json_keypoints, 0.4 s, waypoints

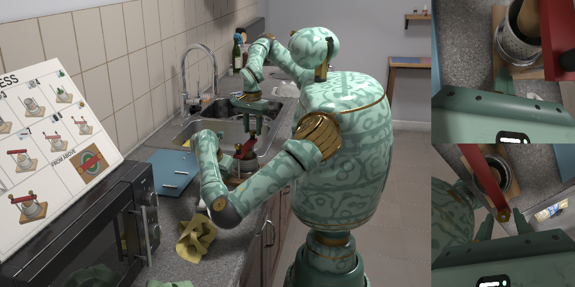R 306 -115 159, -1 1 -100, 91 -41 -2, 42. L 376 23 35, -22 -53 -82, -92 39 -1, 0. Base. Camera 59 1314 726, 24 -89 -39, -97 -25 -4
{"right": {"points": [308.1, -116.4, 278.6, 277.9, -102.5, 159.2, 334.8, -128.0, 158.1]}, "left": {"points": [402.5, 86.5, 133.6, 367.0, 26.6, 35.4, 385.4, 18.7, 35.6]}, "base": [0.0, 0.0, 0.000]}

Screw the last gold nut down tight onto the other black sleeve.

{"right": {"points": [308.7, -115.6, 278.3, 276.8, -124.2, 158.8, 336.8, -107.3, 157.8]}, "left": {"points": [402.3, 85.8, 127.8, 366.6, 26.8, 29.1, 385.0, 18.9, 29.2]}, "base": [-0.2, 0.0, 0.000]}
